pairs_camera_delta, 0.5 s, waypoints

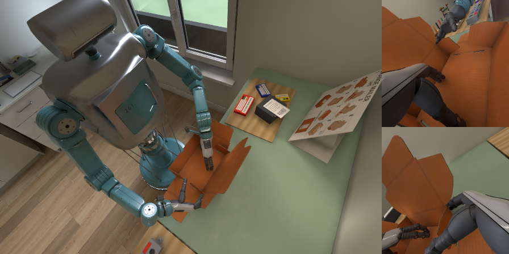R 23 277 778, 49 -61 62, 82 56 -10, 96, tips 15 -12 123, 21 106 124, 4 107 126. L 77 166 912, 3 59 81, -24 -78 58, 96, tips 16 11 122, 21 -106 124, 4 -108 125. Base. Camera 1638, -15 -53 -84

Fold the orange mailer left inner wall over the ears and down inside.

R: position x=-14 y=+20 z=+27 rotation rx=-24.7 ry=+1.6 rz=-22.0 thumb thumb_x=+0 thumb_y=+1 thumb_z=+1 index index_x=+0 index_y=-1 index_z=+0 middle middle_x=+0 middle_y=+0 middle_z=+0 | L: position x=+0 y=+4 z=+12 rotation rx=+0.5 ry=-0.5 rz=+0.3 grip=-8 thumb thumb_x=+0 thumb_y=-4 thumb_z=+0 middle middle_x=+0 middle_y=+2 middle_z=+1
